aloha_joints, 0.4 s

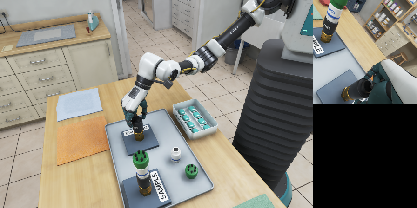R joints 27 34 83 25 -75 11, 546 -488 122, -1 -1 -100, 96 -27 -1, 30, tips 15 15 124, 15 77 125, 6 43 73, -10 41 64, -22 40 58. Torso joints 429. Base. Camera 970 -123 656, -65 -42 -64, -51 86 -5
[0.468, 0.597, 1.443, 0.428, -1.301, 0.189, 0.31, 0.015, 0.015, 0.124, 0.015, 0.077, 0.125, 0.006, 0.043, 0.073, -0.010, 0.041, 0.064, -0.022, 0.040, 0.058, 0.429, 0.000, 0.000, 0.000]

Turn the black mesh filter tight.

[0.654, 0.693, 1.156, 0.990, -1.405, -0.737, 0.31, 0.015, 0.016, 0.124, 0.015, 0.078, 0.125, 0.006, 0.043, 0.074, -0.010, 0.040, 0.066, -0.021, 0.040, 0.058, 0.429, 0.000, 0.000, 0.000]
